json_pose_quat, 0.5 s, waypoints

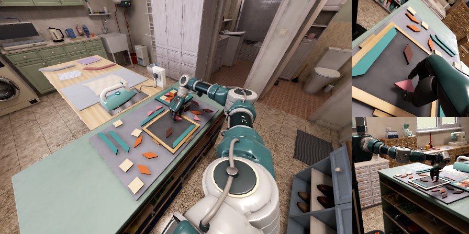R 453 -468 54, 0 0 -100, -1 100 0, 16, tips 15 25 124, 15 68 125, 7 45 63, -10 43 56, -22 42 51. Base. Head -48 44. Camera 107 -68 573, 48 -53 -70, -75 -66 0
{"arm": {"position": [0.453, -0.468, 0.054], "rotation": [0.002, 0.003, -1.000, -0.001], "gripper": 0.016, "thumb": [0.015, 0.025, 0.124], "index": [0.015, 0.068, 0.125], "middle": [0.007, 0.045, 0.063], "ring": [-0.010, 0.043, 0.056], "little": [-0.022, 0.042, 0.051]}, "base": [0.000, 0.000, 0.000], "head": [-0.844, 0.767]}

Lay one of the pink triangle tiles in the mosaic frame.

{"arm": {"position": [0.446, -0.474, 0.043], "rotation": [0.006, 0.009, -1.000, 0.002], "gripper": 0.001, "thumb": [0.015, 0.028, 0.123], "index": [0.016, 0.064, 0.124], "middle": [0.007, 0.045, 0.066], "ring": [-0.010, 0.042, 0.059], "little": [-0.021, 0.040, 0.053]}}
